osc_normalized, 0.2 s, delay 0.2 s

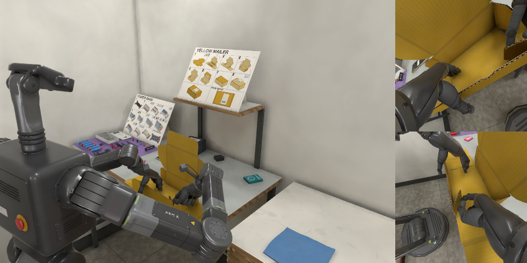R 400 -198 36, -54 21 -81, 67 70 -26, 0, tips 33 78 95, 28 110 121, 6 40 64, -10 38 59, -22 38 54. L 461 -1 23, -10 3 -99, -97 23 11, 96, tips 16 9 123, 21 -104 125, 4 -107 125, -13 -107 122, -28 -104 103. Base. Camera -376 -771 720, 80 50 -34, 53 -85 0

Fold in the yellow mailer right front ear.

[-0.011, 0.002, -0.001, 0.004, 0.020, 0.002, 1.00, 0.000, 0.000, 0.000, 0.003, 0.007, 0.002, 0.000, 0.000, 0.000, 0.000, 0.000, 0.000, 0.000, 0.000, 0.000, 0.000, 0.000, 0.000, 0.000, 0.000, 0.000, -0.75, 0.000, 0.000, 0.000, 0.000, 0.000, 0.000, 0.000, 0.000, 0.000, 0.000, 0.000, 0.000, 0.000, 0.000, 0.000, 0.000, 0.000, 0.000]
